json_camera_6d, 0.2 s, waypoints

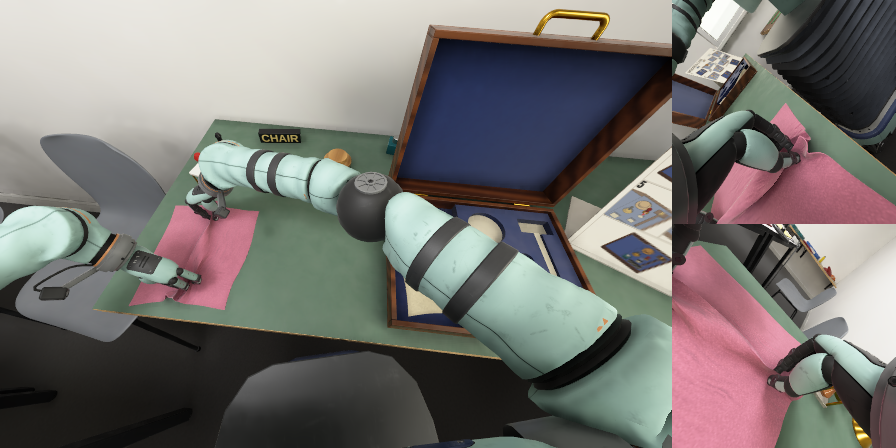R -307 -22 559, -5 52 85, -99 -12 2, 12, tips 17 33 104, 18 46 105, 3 69 108. L -321 126 469, -2 52 85, -99 -11 4, 7, tips 16 -33 105, 18 -45 104, 3 -59 106. Base. Head -7 44. Camera 488, 3 -53 -85
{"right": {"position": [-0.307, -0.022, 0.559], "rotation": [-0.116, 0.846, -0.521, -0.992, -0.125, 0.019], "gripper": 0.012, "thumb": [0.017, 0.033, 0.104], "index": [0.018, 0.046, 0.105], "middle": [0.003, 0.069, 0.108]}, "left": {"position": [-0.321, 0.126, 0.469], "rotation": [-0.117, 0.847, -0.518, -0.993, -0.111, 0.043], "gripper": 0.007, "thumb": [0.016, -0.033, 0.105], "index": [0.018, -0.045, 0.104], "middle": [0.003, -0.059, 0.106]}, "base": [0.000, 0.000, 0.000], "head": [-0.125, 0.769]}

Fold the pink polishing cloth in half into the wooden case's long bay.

{"right": {"position": [-0.304, -0.019, 0.564], "rotation": [-0.105, 0.844, -0.526, -0.994, -0.103, 0.033], "gripper": 0.000, "thumb": [0.018, 0.036, 0.103], "index": [0.018, 0.042, 0.103], "middle": [0.003, 0.054, 0.106]}, "left": {"position": [-0.324, 0.129, 0.473], "rotation": [-0.116, 0.844, -0.524, -0.993, -0.115, 0.035], "gripper": 0.000, "thumb": [0.017, -0.037, 0.104], "index": [0.018, -0.043, 0.103], "middle": [0.004, -0.047, 0.104]}, "base": [0.000, 0.000, -0.001], "head": [-0.126, 0.769]}
